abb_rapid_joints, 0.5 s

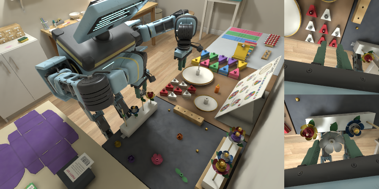R joints 132 7 -96 121 -76 78 -77, 291 27 202, 0 -1 -100, 15 -99 1, 55. L joints 130 67 -90 128 -76 98 -118, 376 292 249, 0 1 -100, 0 -100 -1, 24. Torso joints 432. Base. Camera 760 -457 819, -51 53 -68, 76 64 -7
T_ROB_R: MoveAbsJ [131.8,7.1,-95.8,121.0,-76.2,78.4,-76.9], vmax, fine, tool0;
T_ROB_R: g_MoveTo 54.9;
T_ROB_L: MoveAbsJ [129.6,66.6,-90.1,127.9,-76.2,98.0,-118.0], vmax, fine, tool0;
T_ROB_L: g_MoveTo 24.3;
Set_torso [432.1];
Set_base [0.0,0.0,0.0];

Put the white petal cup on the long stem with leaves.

T_ROB_R: MoveAbsJ [129.9,6.6,-97.9,121.3,-79.1,77.1,-76.2], vmax, fine, tool0;
T_ROB_R: g_MoveTo 53.0;
Set_base [-0.1,0.0,0.0];
